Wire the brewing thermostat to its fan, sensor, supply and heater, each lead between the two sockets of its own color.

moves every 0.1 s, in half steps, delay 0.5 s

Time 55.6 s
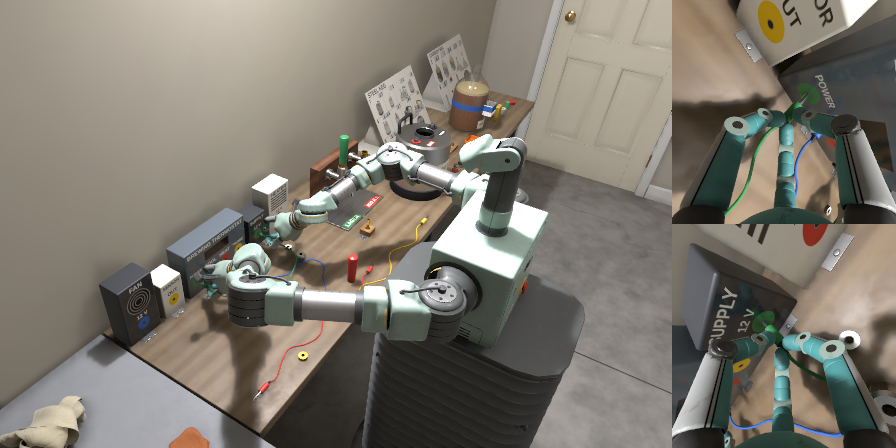C536 R458762583441572537561569462009t500480647i509502643m492502643e552692590 L423762524444574537439433542009t500520646i509498644m491498644e467688439

R497494506 L497496504
R493492507 L493494507
R488492510500502502500 L488494510
R484492511 L486494512
R481492515 L482494513
R479492515 L480494513
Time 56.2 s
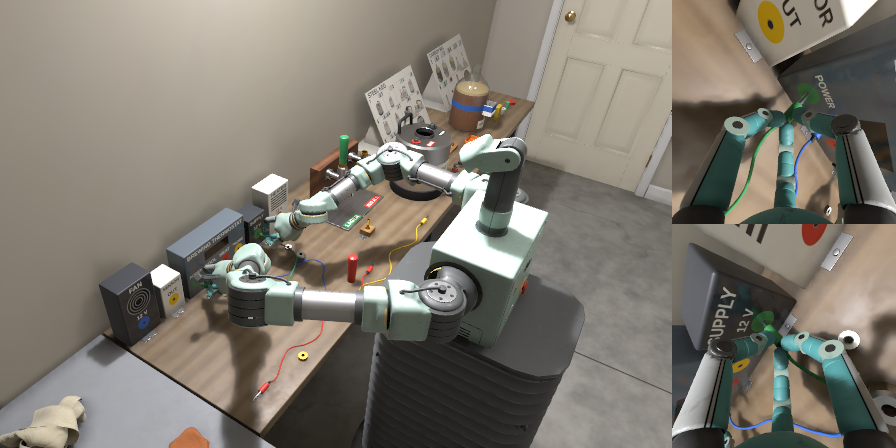C536 R458762583441572537561569462009t500479647i508500642m492501642e552692590 L423761524444574537439433542009t500520646i509498644m491498644e467688439

R479490517 L479494515
R477490518 L477494514
R474490520 L475494514
R472490520 L475494516m510505494
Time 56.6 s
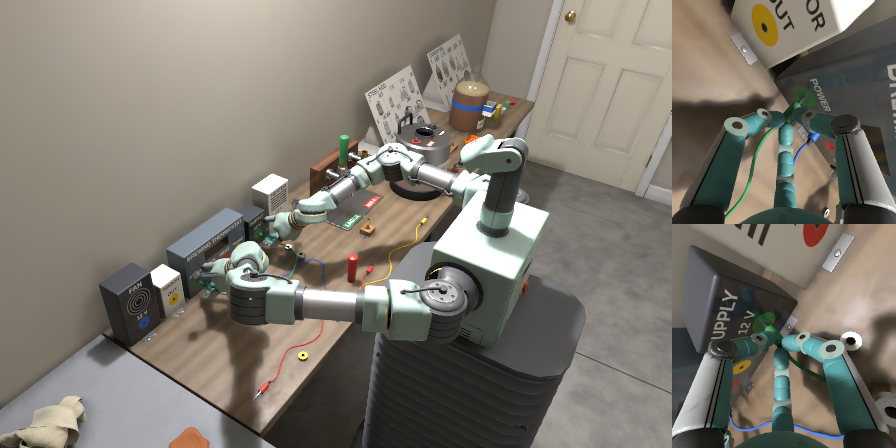C536 R457762584441572537561569461008t500480647i508501642m492501642e551692590 L422761525444574537438433542009t500520646i508497644m491497644e467688440

R475488518 L475494516i490506494
R479488517 L479492515
R481488515 L482492511
R488490512e491494492 L488496508i491508494m510508494
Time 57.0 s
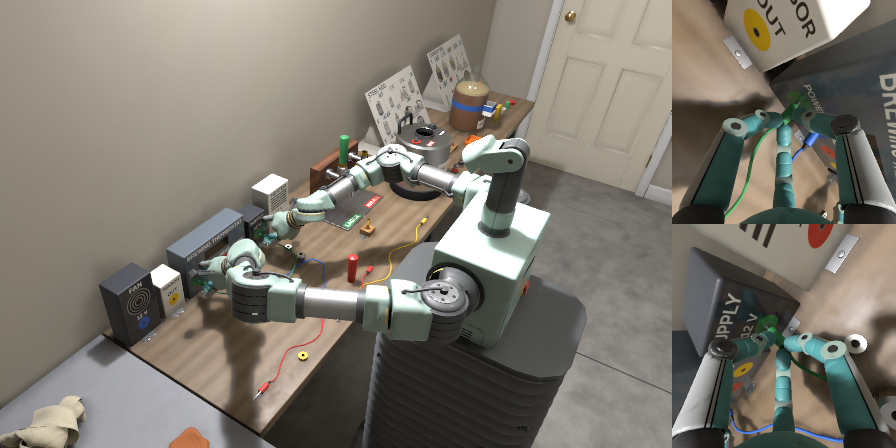C536 R456762585442573536561569461009t500480647i509504643m492504643e550693589 L419761527445575537438433542011t500520646i508494645m491494644e467688442

R495492507e496492497 L495498503
R502494502 L502500500
R506494501 L507502497
R506494501 L507500497
